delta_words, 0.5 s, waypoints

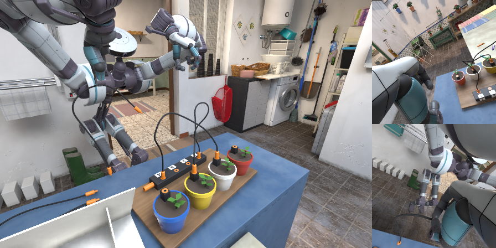R -259 110 557, -1 100 0, -43 0 90, 0, tips 24 48 134, 28 65 136, 9 55 79. L 11 96 820, 15 98 -10, -81 18 55, 16, tips 24 -32 133, 26 -84 136, 9 -54 93. Base. Camera 455, 0 39 92, 100 0 0

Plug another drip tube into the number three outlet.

R right 4 up 24 away 8 tipaway 5 cw 17 tipleft 1t504522486i505480485m500500500 L left 3 down 3 near 2 tipaway 1 cw 1 open 1t500500500i499500499m500500500 B500500500
